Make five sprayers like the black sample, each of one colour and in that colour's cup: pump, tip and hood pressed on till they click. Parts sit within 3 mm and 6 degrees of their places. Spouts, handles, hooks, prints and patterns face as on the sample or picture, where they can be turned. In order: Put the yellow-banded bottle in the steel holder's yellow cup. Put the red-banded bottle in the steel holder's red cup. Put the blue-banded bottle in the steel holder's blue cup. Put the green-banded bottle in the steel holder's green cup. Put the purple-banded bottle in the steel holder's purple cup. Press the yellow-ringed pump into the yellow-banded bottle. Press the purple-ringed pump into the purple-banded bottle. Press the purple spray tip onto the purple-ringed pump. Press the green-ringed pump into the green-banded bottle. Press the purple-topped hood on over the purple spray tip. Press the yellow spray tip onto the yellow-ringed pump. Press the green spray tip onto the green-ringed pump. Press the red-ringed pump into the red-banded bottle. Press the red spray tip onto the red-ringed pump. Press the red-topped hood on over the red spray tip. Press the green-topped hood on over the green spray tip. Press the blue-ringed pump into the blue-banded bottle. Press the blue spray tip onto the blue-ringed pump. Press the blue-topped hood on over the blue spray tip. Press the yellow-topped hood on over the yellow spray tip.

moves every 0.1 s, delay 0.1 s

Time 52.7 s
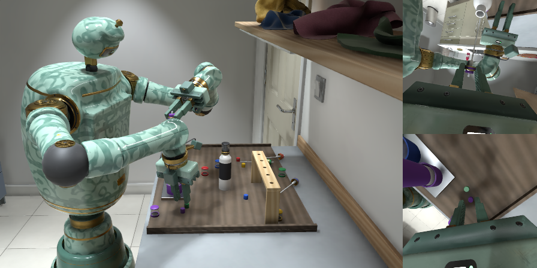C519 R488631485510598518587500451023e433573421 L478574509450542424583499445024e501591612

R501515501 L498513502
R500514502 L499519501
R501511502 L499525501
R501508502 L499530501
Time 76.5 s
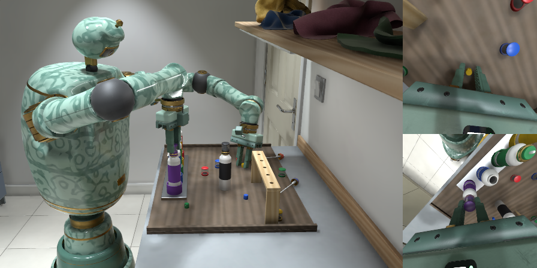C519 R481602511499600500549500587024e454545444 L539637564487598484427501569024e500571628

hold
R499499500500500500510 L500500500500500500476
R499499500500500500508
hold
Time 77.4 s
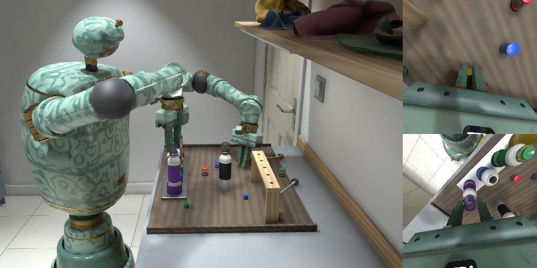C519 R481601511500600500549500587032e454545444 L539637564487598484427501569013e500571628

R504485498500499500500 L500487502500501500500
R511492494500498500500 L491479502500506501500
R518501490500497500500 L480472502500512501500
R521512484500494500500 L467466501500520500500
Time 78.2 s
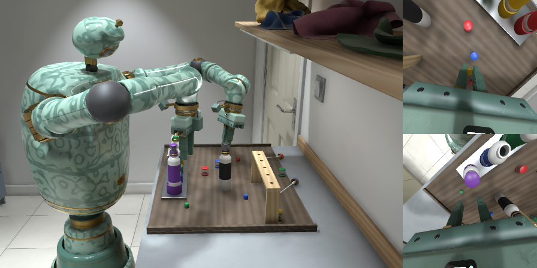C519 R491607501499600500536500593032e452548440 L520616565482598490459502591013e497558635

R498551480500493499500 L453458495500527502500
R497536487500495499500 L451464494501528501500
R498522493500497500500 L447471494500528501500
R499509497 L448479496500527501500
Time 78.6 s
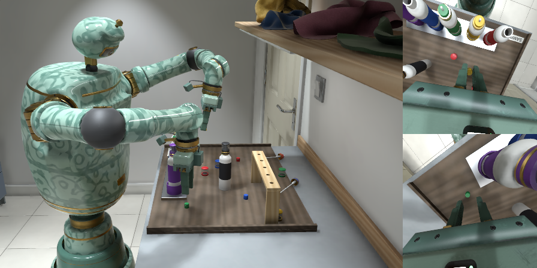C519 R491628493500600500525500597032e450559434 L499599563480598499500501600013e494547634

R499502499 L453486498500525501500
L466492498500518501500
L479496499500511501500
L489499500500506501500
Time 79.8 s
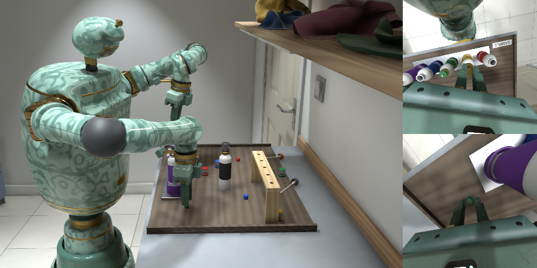C519 R490637492500600500524500597024e450563434 L476597562482598509539499592013e495543629

R500508500 L499506500
R500505500 L499507501
L499509501
L499509500
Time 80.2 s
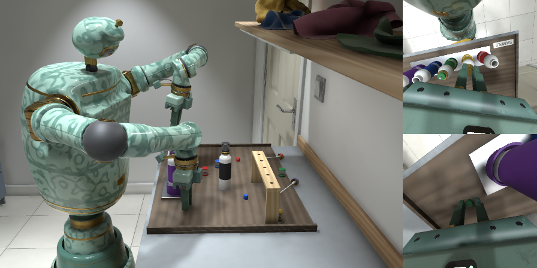C519 R490640492500600500524500597024e450565434 L476599562482598509539499592013e495544629

L498511501
hold
hold
L500505501
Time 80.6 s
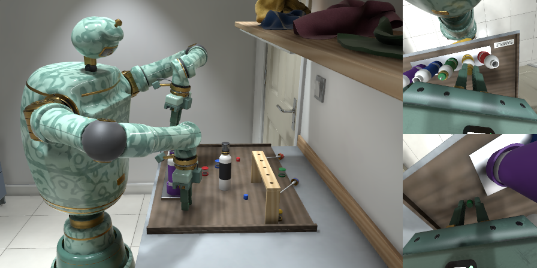C519 R490640492500600500524500597024e450565434 L476599562483598508539499592013e495544629

L500500501
L500499500
hold
hold
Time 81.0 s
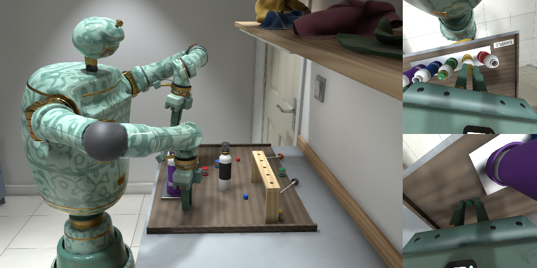C519 R491640492500600500524500597024e450565434 L476599562482598509539499592013e495544629

hold
L500497501
L500495500
L499496500
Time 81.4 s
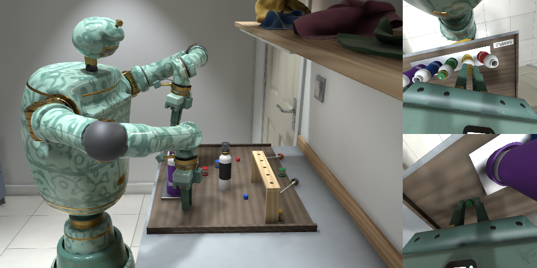C519 R491640492500600500524500597024e450565434 L476599562482598509539499592013e495544629

hold
hold
hold
L500502500
L500503500
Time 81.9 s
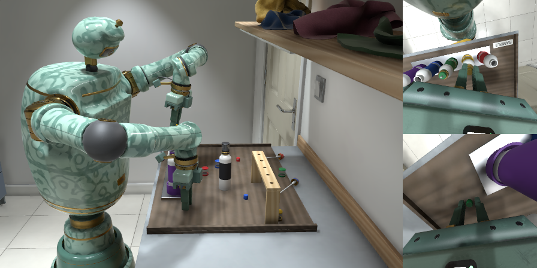C519 R491640492500600500524500597024e450565434 L476598562482598509539499592013e495544629

L499502501
hold
hold
L500500500
hold
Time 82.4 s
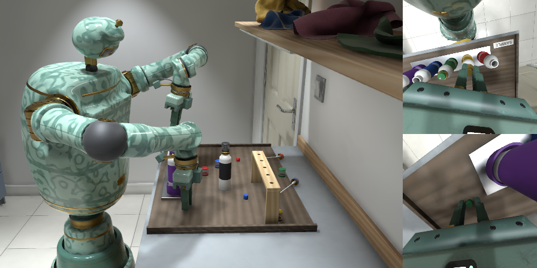C519 R490640492500600500524500597024e450565434 L476599562482598509539499592013e495544629

hold
R499499500500500500477 L499499500500500500518
hold
hold
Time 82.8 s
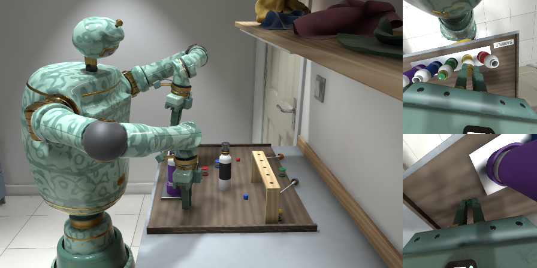C519 R490640492500600500524500597013e450565434 L476599562482598509539499592027e495544629

R500500500
hold
L501495500
L502490499
L503486498501493498500
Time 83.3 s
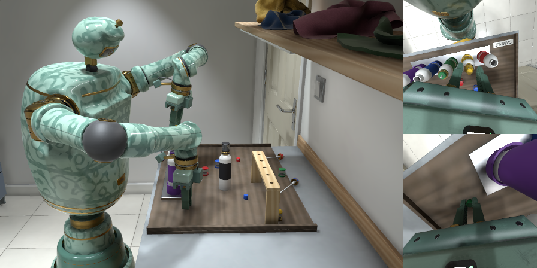C519 R491640492500600500524500597013e450565434 L477598562482598509539499592031e495544629

L505484498503484495500
L506486498504476492500
L506490498504470490500
R500495500 L509495500503467490500e495490501
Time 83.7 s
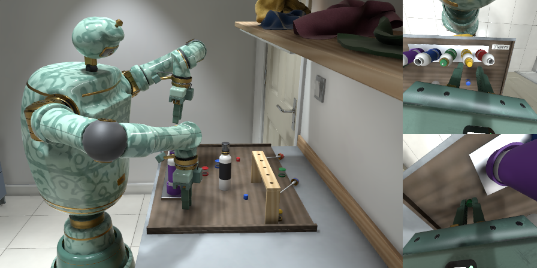C519 R490640492500600500524500597013e450565434 L479592561488599509511492599031e494540628

R499490500 L513499502502467491500
R500476500500504500500 L518502504501467491500
R502461499500510500500 L522504506501466492500
R503453501500515500500 L525507508500466493500
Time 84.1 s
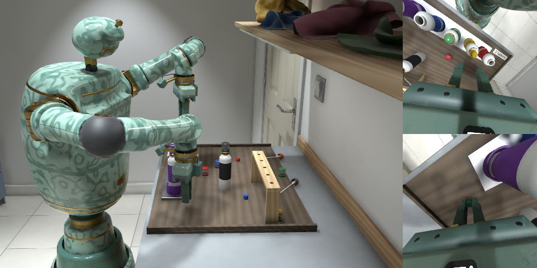C519 R491632492501600500528500596013e450562434 L486592562498600508460492591031e492537629

R503453505499517501500 L527508509500466493500
R502455516499517501500 L529509510499466493500
R502456530500517500500 L531510510499467493500
R501459540500517500500 L532511511499467493500
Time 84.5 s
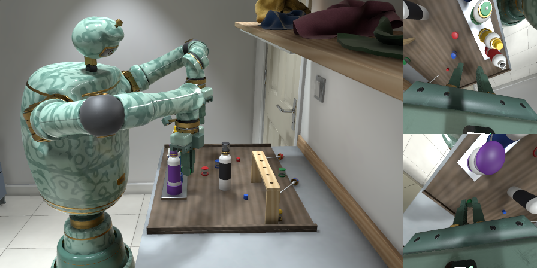C519 R492614495500600500549500587013e450552436 L497595565503600507423497563031e492540634

R500464546500515500500 L532512511498467493500
R496471550500517500500 L533512512497467494500
R492477551500520500500 L534512512497467494500
R487486550501523500500 L534513511497467494500
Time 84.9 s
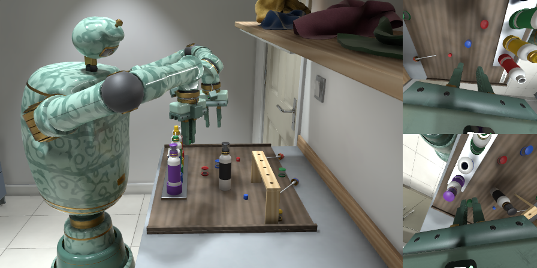C519 R491596517500600499573501569013e458543451 L513601571508599507401507511031e493545637

R482494548501526499500 L535513511497467494500
R480500544500526499500 L535513512497467494500
R480504538500524500500 L535513512496467494500
R484505528501519500500 L536514511495467494500
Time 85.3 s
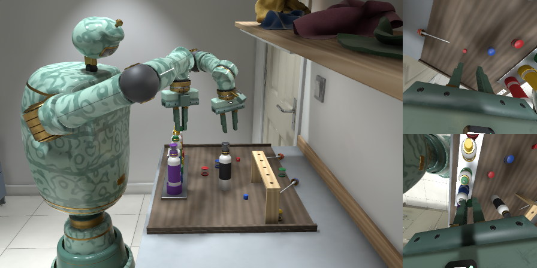C519 R484594538500600499593500537013e465541467 L529607576512599507409514460031e494550639

R489504518501513500500 L536514511495467494500
R494503508501507500500 L536514510495468494500
R498501502 L536515510495468494500
L536516510494468494500
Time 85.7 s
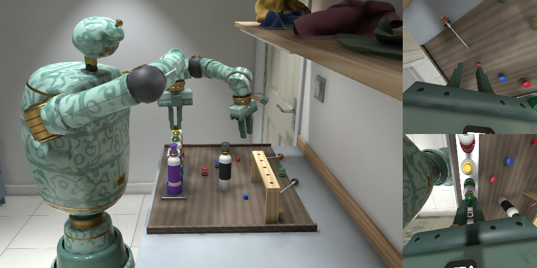C519 R480596545500600500598500520013e467543474 L545613581516598507442515420031e496557638

L537517510494468494500
L537518509494468494500
L538519508493469494500
L537520506493471494500
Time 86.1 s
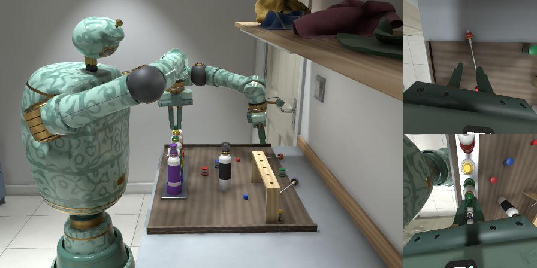C519 R480596545500600500598500520013e467543473 L562621586520598507488509401031e498564633

L535521505494473495500
L527517503495481496500
L517512500497489497500
L508506499499495497500
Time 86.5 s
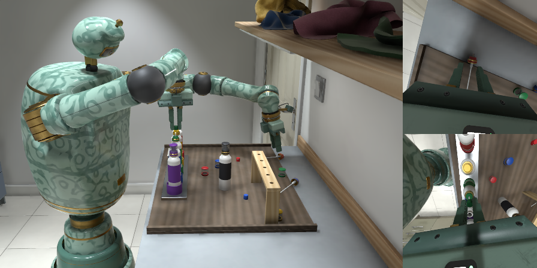C519 R480596545500600500598500520013e467543473 L576630589523597506523500403031e501572624

L502502499
hold
L500499499500500500500
hold
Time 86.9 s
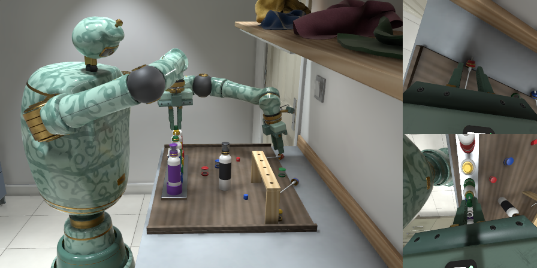C519 R480596545500600500598500520013e467543473 L577631588525597506526500404031e502574622

hold
R498503501 L502505499499500500500
R498507501499500499500 L505511499
R499509501 L505513500
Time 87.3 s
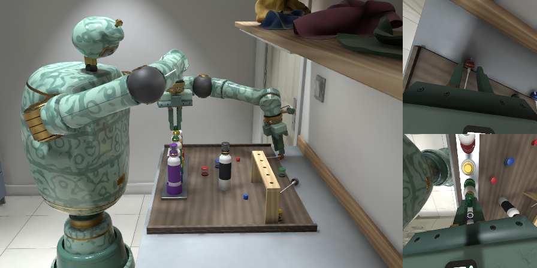C519 R479597545500600500598500521013e468543473 L578633588525597506527499404031e502574621

R500508500 L503511501
R499507500 L502509501
R499506500 L501507500
R499507500
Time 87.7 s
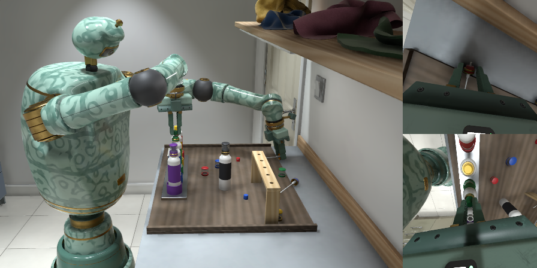C519 R479600545501600499598500520013e468545474 L580637588525597506526499404031e502577618

R499508500
R500509500
R500512499 L500500501
hold
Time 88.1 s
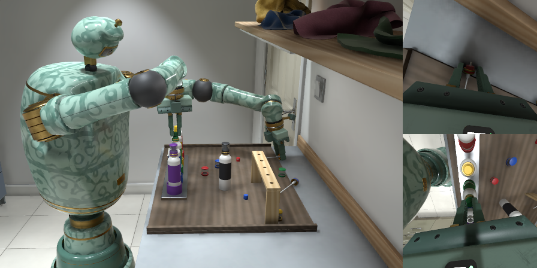C519 R479602545501600499598499520013e469546474 L580638588525597506526499404031e502578618

hold
R500506500
R499501500
R499500500
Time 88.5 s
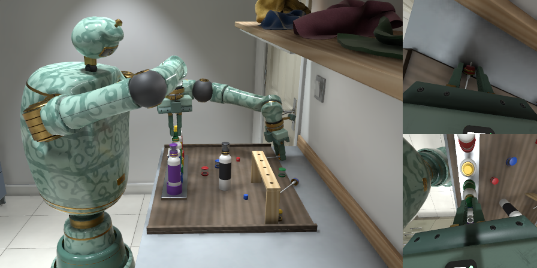C519 R480601545501600499598499520013e469546474 L580638588525597506527499404031e502578618

hold
hold
hold
R500500500500500500510 L500500500500500500469
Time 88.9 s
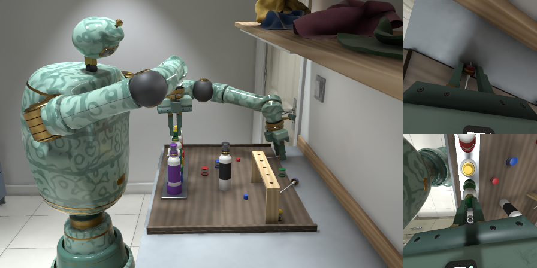C519 R479601545501600499598499520013e469546474 L580638588525597506527499404031e502578618

R500500500500500500508
hold
hold
R499498500 L499499500
R499493500
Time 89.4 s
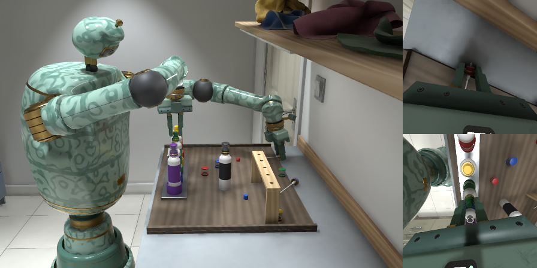C519 R480602545501600499598500521021e469546474 L580638588525597506527499404024e502578618

R499488499 L499498500
R499486495501501499500 L498493500
R498485487503504497500 L497487499500501499500
R497486469507509494500e487504457 L492480499500506497500
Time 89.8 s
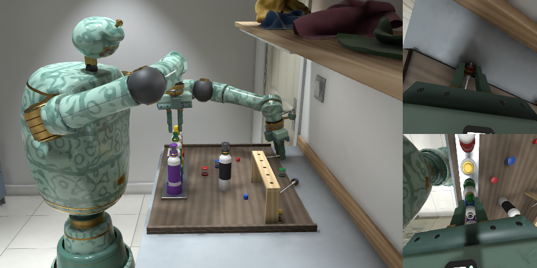C519 R479597544501600500598499520021e467543473 L580637588525597506527499404024e502577619

R496489452511514491500e477512436 L486474499501514493500
R494493443514516490500e466520426 L480469500501521490500
R493495442514516491500 L476466500500527487500
R493497442515516492500 L473465499499530486500
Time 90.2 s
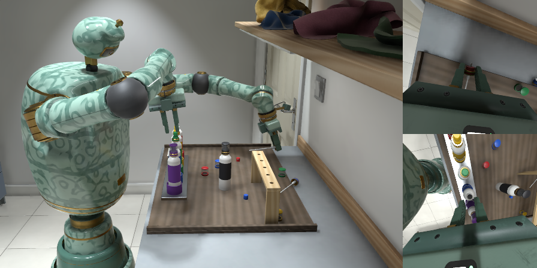C519 R478592526514598514599485500021e457548447 L574626588535594501507499400024e499572633

R493499443516516493500 L473465499497530486500
R493500442516516493500 L473465498495530486500
R493499442517515494500 L472465497494530486500
R492498443518514495500 L470466497492530487500
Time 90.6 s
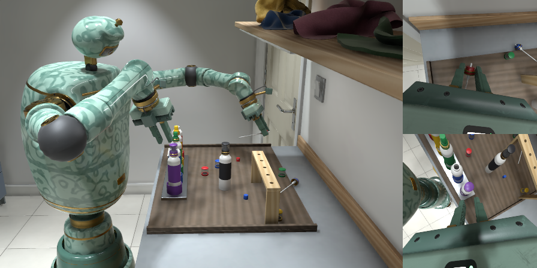C519 R476591500531589532593477471021e428562420 L562611588551583479463499407024e487569655

R492498443518514496500 L469466497490531488500
R493497443519514496500 L468466497489531489500
R493495444520514497500e423500509 L466467496488530490500
R493493447520513498500e441500513 L463468495486529491500
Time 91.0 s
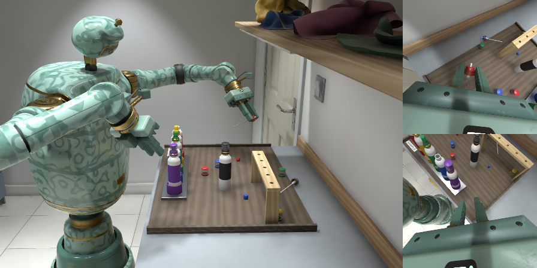C519 R472590474546575547583483446021e387568413 L549596586549568445426500433024e474570669

R494493453519510498500 L461469495484529492500
R496495467514507498500 L458470495482529493500
R497497480508504499500 L455471495481528495500
R499498491504502500500 L452473494479526496500
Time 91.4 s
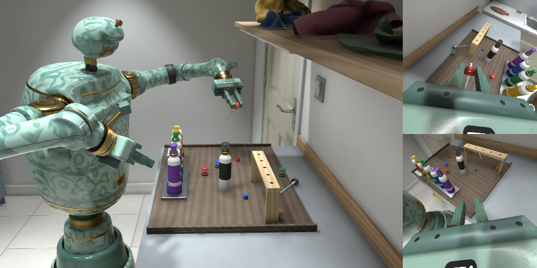C519 R470588455556560557573496432021e367568418 L534584585530551419406500465024e463571677

L448476493478524498500
L445481493477523500500
L443486493477522502500
L443491492477522504500
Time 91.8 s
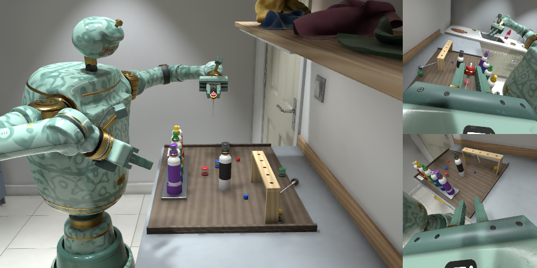C519 R469588451558557558571500430021e366568418 L508573581494518402400501507024e455572680

L445495492477522505500
L452500493480521506500
L460504494483519507500
L473504497489513505500
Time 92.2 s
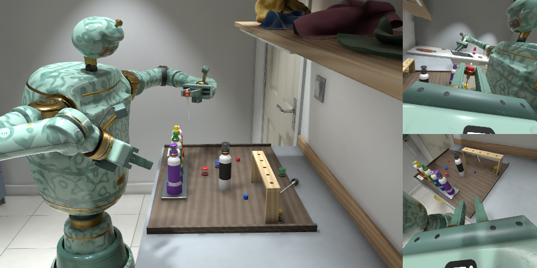C519 R469588451558557558571500430021e366568418 L485571578463486408407501538024e455574680

L486502499494507503500
hold
L499500499
hold
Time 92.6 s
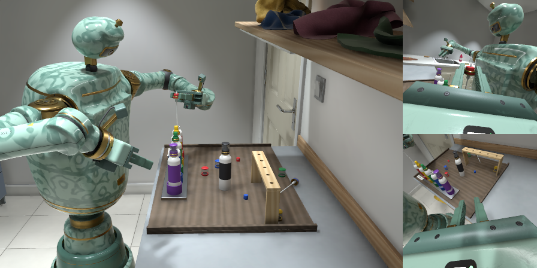C519 R469588451558557558571500430021e366568418 L477573577452474416413501549024e458578679

hold
L499503500
L499506500501500499500
L499512500e502499499
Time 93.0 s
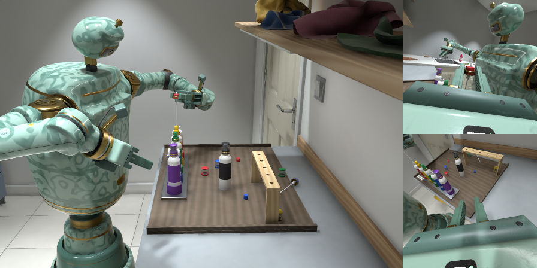C519 R469588451558557558571500430021e366568418 L477573577452474416413501549024e458578679

L499518500
L499524500
L499530500
L499532500
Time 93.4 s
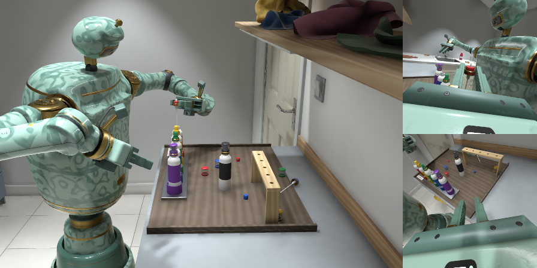C519 R469588451558557558571500430021e366568418 L477581577452474416413502549024e459579678

L499531500
L499526500
L499518500
L500509500
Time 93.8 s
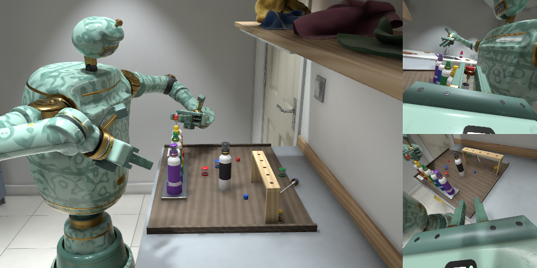C519 R469588451558557558571500430021e366568418 L477594577452474416413502549024e461584676

hold
hold
hold
L500503500
L500506500
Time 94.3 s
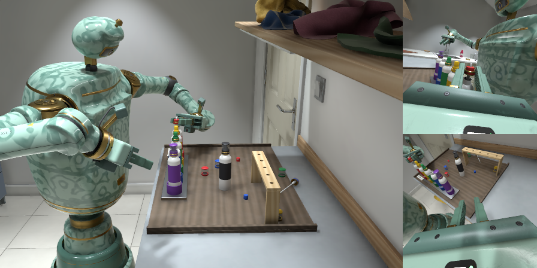C519 R469588451558557558571500430021e366568418 L477597577452475416413502549024e461585676

L500507500
L500507500
L499506500
L499506500
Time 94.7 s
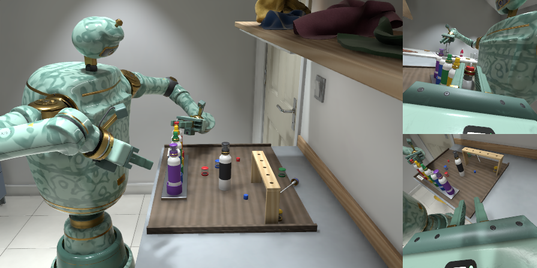C519 R469588451558557558571500430021e366568418 L477600577452475416413502549024e462586675

L500506501
L500506501
L500508501501500500500
L500509501
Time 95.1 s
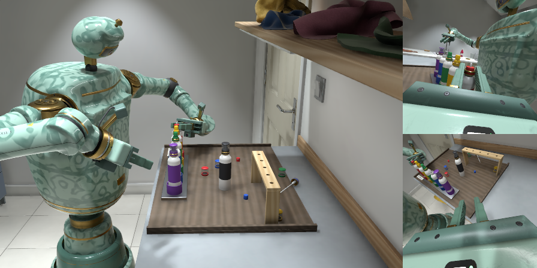C519 R469588451558557558571500430021e366568418 L477602577452474416413502549024e462587675

hold
hold
L500505501
L500501500
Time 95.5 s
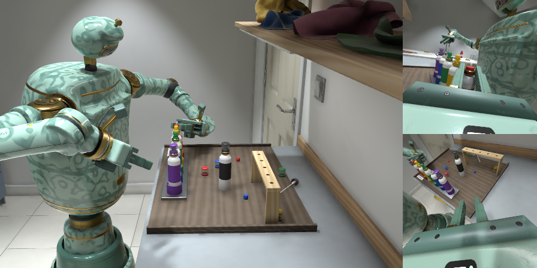C519 R469588451558557558571500430021e366568418 L477602577452472417413502549024e463588675

L499500500
hold
hold
hold
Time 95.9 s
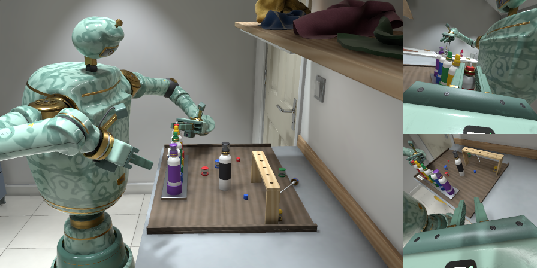C519 R469588451558557558571500430021e366568418 L477602577452474416413501549024e462587675

L500500500500500500510
L500500500500500500508
hold
hold
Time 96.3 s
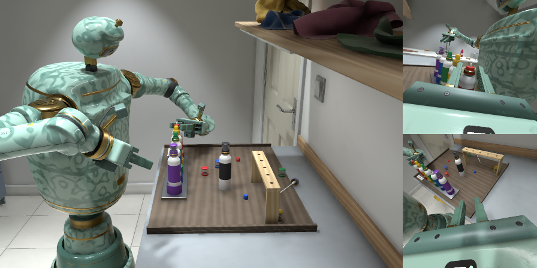C519 R469588451558557558571500430021e366568418 L477602577452474416413502549032e462587675

L501497502
L502492505
L505486510505500498500
L509481515514500493500
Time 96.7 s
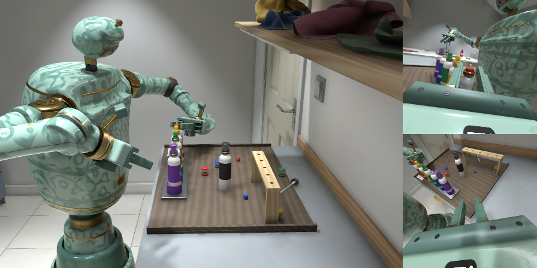C519 R469588451558557558571500430021e366568418 L478600577452475416413501549032e462586675

L513485514520500489500
L518496509522501487500
L527509504524500486500
L536520500527500485500e522496489
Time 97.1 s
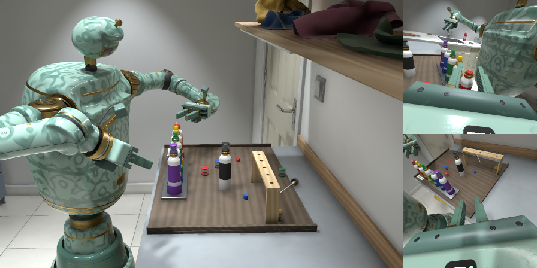C519 R469588451558557558571500430021e366568418 L483595583451505413413501550032e458578679

L541526498529500484500
L544529497529499483500
L545531496528499483500
L545532496528499484500
